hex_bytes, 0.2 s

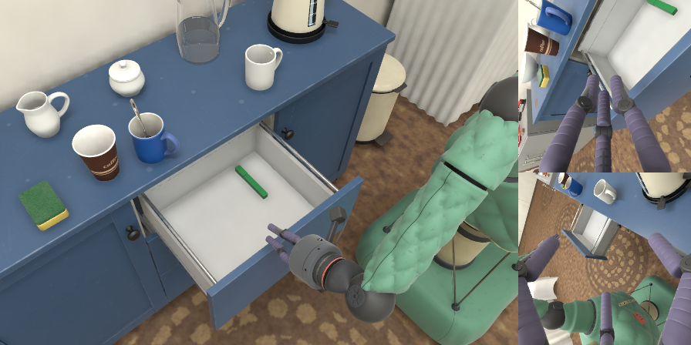R 479 497 1101, -78 53 -33, -21 28 94, 102. L 62 786 415, -56 47 69, 82 43 38, 16. Camera 1075, 3 81 58, 100 -4 0

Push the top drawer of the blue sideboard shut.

80080080080080080000164A99680478671A7F8D69
